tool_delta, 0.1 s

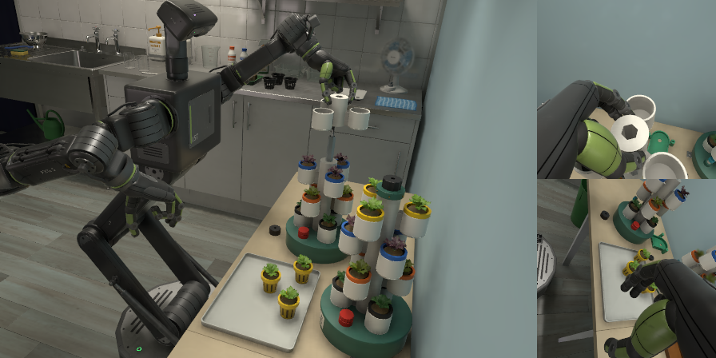R -214 473 723, -1 100 -1, 77 1 64, 63, tips 15 8 124, 24 85 126, 6 86 125, -10 40 66, -22 39 60. L 201 273 1056, 14 85 -50, -96 0 -26, 39, tips 15 -19 124, 24 -72 125, 6 -73 125, -10 -43 56, -22 -41 51. Base. Camera 734, 2 44 90, 100 -6 0

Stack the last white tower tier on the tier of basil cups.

R500500500500500500501t500500500i500501500m500500500r500500500l500500500 L492505510500500500485t502479496i499510498m500510497r500500500l500500500
